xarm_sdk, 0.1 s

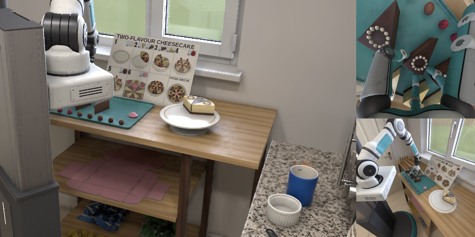R 329 434 44, -17 -12 -98, -28 96 -6, 54, tips 0 -35 147, 113 -37 129, 20 28 146, -21 29 147, -113 -37 129. Base. Camera -438 -1146 727, 58 71 -41, 79 -61 6
arm.set_servo_cartesian([328.7, 434.3, 44.0, -176.2, -11.6, -164.3])
arm.set_gripper_position(292)
arm.move_thumb(0.0, -35.0, 146.5)
arm.move_index(112.6, -36.6, 129.4)
arm.move_middle(20.4, 28.5, 146.4)
arm.move_ring(-20.6, 28.8, 146.7)
arm.move_little(-112.7, -36.8, 128.8)
base.move(0.0, 0.0, 0.0)

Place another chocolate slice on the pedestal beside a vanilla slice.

arm.set_servo_cartesian([328.7, 434.2, 43.8, -176.2, -11.5, -164.3])
arm.set_gripper_position(202)
arm.move_thumb(0.0, -25.0, 146.5)
arm.move_index(112.8, -36.2, 129.6)
arm.move_middle(15.4, 20.5, 146.4)
arm.move_ring(-14.6, 20.8, 146.7)
arm.move_little(-112.7, -36.9, 128.8)
base.move(-0.3, 0.0, 0.0)
